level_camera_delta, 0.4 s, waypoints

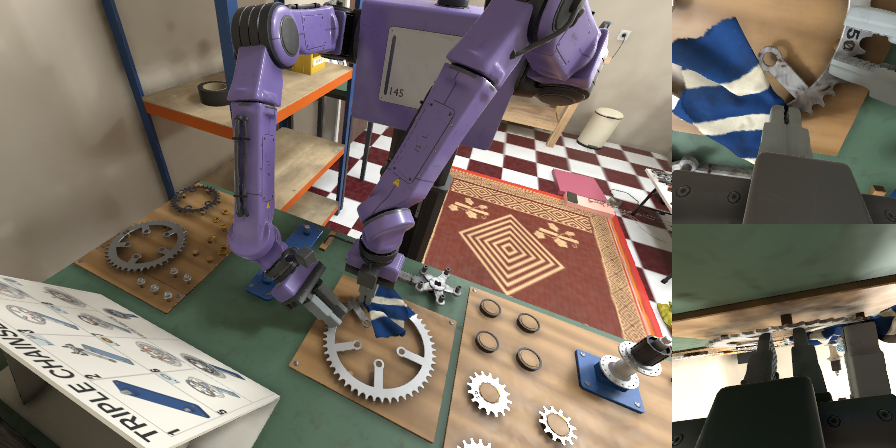R 40 515 332, 74 57 -35, 42 0 91, 18. L 105 519 384, 0 100 0, -91 0 42, 3. Base. Camera 546, 5 65 75, 100 -8 0

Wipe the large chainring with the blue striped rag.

R499504500501499500500 L512502502499500500502 B500500500
